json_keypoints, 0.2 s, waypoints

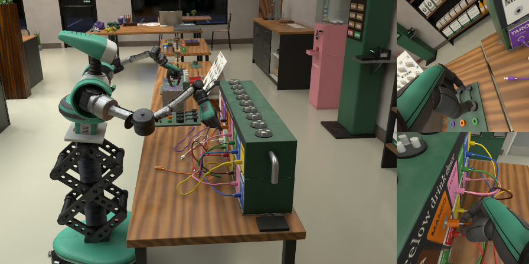R 641 -296 203, 56 7 -83, -19 -96 -20, 0, tips 10 48 122, 15 61 126, 7 45 63, -10 42 56, -22 42 51. L 470 327 266, 1 1 -100, -98 -18 -1, 13, tips 15 -27 124, 15 -67 126, 7 -44 74, -10 -40 66, -21 -39 59. Base. Camera 312 -2095 875, 11 93 -36, 99 -13 -2
{"right": {"points": [574.1, -303.7, 301.9, 642.8, -286.1, 204.6, 639.1, -305.3, 200.5], "thumb": [9.8, 48.1, 121.8], "index": [15.2, 61.4, 126.4], "middle": [6.8, 44.9, 63.0], "ring": [-9.8, 42.0, 56.1], "little": [-22.1, 41.8, 51.1]}, "left": {"points": [468.9, 326.0, 385.9, 453.3, 323.9, 265.8, 486.1, 329.9, 266.0], "thumb": [15.2, -26.8, 124.3], "index": [15.1, -66.6, 125.6], "middle": [6.7, -43.6, 73.8], "ring": [-9.6, -40.5, 65.8], "little": [-21.1, -38.7, 59.4]}, "base": [0.0, 0.0, 0.000]}

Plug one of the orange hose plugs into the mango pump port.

{"right": {"points": [586.0, -298.6, 301.9, 655.8, -280.1, 205.5, 652.3, -299.5, 201.3], "thumb": [17.8, 67.1, 112.8], "index": [21.3, 31.3, 113.1], "middle": [6.8, 44.7, 63.3], "ring": [-9.9, 42.1, 56.0], "little": [-21.7, 41.6, 51.3]}, "left": {"points": [467.5, 325.6, 386.8, 452.1, 323.6, 266.7, 484.7, 329.5, 267.0], "thumb": [15.2, -27.1, 124.2], "index": [15.2, -66.8, 124.9], "middle": [6.6, -43.7, 74.0], "ring": [-9.7, -40.4, 65.0], "little": [-20.9, -38.9, 58.8]}, "base": [-0.1, 0.0, 0.000]}
